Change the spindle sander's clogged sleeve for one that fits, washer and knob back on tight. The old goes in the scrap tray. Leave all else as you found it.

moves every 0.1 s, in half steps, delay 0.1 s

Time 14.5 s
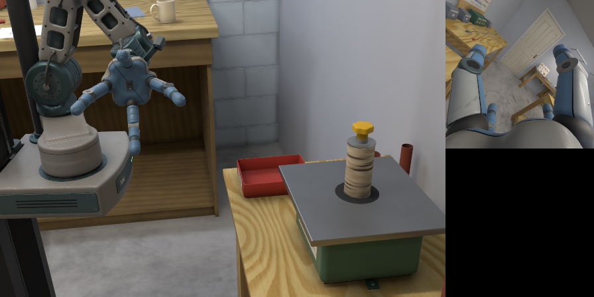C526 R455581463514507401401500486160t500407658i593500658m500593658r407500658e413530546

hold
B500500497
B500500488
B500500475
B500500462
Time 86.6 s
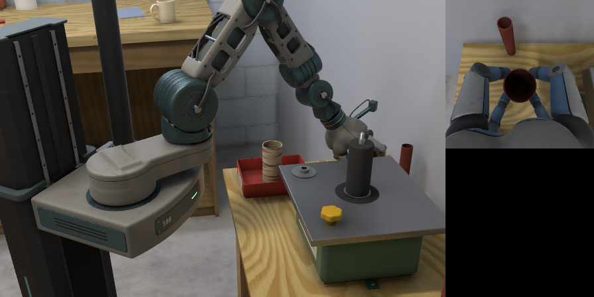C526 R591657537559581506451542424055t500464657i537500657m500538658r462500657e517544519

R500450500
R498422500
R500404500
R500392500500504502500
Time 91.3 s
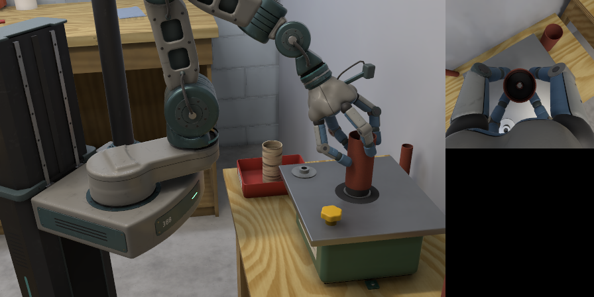C526 R567617477551582475417540462055t500464657i537500657m500538658r462500657e472528494

R498522498i492501498m499489497r510501497e512498512
R500512498i492501498m498489497r510501497
R500504500i492501498m498490497r510501497
Ri492501498m499490497r510501497
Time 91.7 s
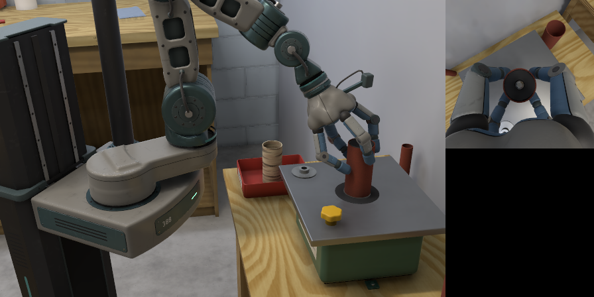C526 R567619477551582475417540462055t500463657i537500657m500537657r462500657e473528495

Ri492501498m499490497r510501498
Rt500503499i494501498m499492498r507501498
R500502500498498500500t500501499i498500499m500497499r502500499
Rt500499500i501500500m500501500r499500500
R500502500498496500500t500497500i503500500m500503500r497500500e501498510
Rt500495500i505500500m500505500r495500500e502498512
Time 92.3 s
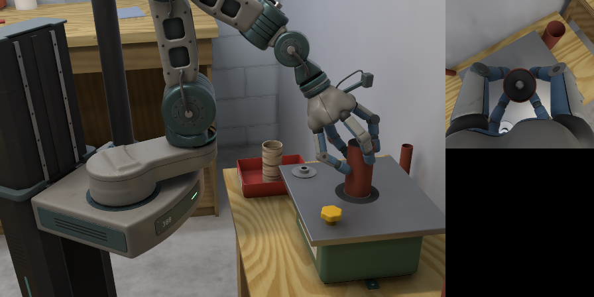C526 R567619477551582475417540461058t500462657i538500657m500539658r461500657e473527496

R500500500498498500500t500491500i509500500m500509500r491500500
R502496498498498500500t500494500i506500500m500507500r494500500e497500508
R500478498498498500500m500504500e486502514
R498456500
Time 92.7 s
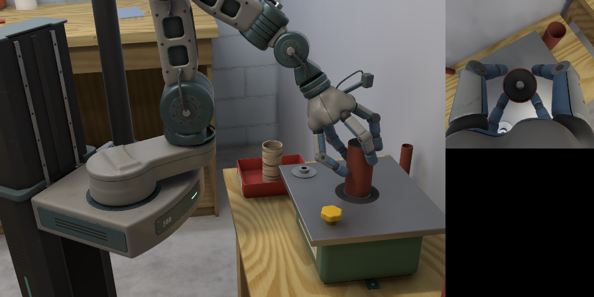C526 R567618477551582475418539459074t500454657i546500657m500547658r453500657e472527498

R500434500
R500426498500498502500
R502420500497492507500
R500418502496486513500
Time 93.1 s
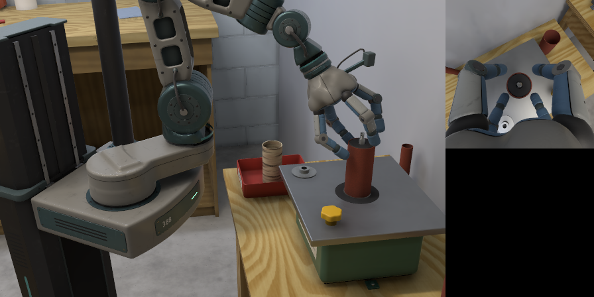C526 R567605477551582476418538457074t500454657i546500657m500547658r453500657e465528499

R495428507495480519500
R486444514493476523500
R472466528493472523500
R459486540493470521500
